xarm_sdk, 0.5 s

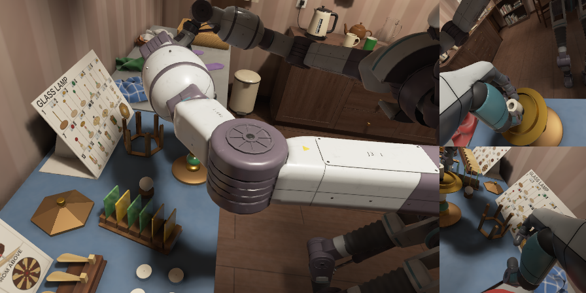R 775 -491 967, -4 3 -100, 71 70 0, 16, tips 24 33 134, 25 83 136, 9 54 93. L 661 -189 966, 0 -1 -100, 85 53 0, 21, tips 25 -37 153, 34 -80 154, 8 -78 153. Base. Camera 618 588 1481, -4 -79 -61, -99 -6 14
right.set_servo_cartesian([775.4, -490.9, 967.2, -179.7, -3.0, 134.4])
right.set_gripper_position(111)
right.move_thumb(23.8, 32.7, 133.5)
right.move_index(25.4, 83.3, 135.9)
right.move_middle(8.7, 54.0, 92.7)
left.set_servo_cartesian([661.1, -188.7, 965.9, -179.9, 0.4, 122.2])
left.set_gripper_position(152)
left.move_thumb(25.3, -37.5, 152.8)
left.move_index(34.0, -80.1, 154.2)
left.move_middle(8.5, -78.2, 153.3)
base.move(0.0, 0.0, 0.0)

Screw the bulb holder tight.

right.set_servo_cartesian([774.9, -491.1, 967.3, -179.8, -3.0, 134.4])
right.set_gripper_position(113)
right.move_thumb(23.9, 32.6, 133.5)
right.move_index(25.2, 83.1, 135.7)
right.move_middle(8.7, 54.0, 92.6)
left.set_servo_cartesian([658.7, -190.2, 965.9, -179.9, 0.0, 117.7])
left.set_gripper_position(45)
left.move_thumb(21.4, -47.5, 149.8)
left.move_index(33.0, -76.0, 153.2)
left.move_middle(8.4, -75.1, 152.3)
base.move(0.0, -0.1, 0.0)
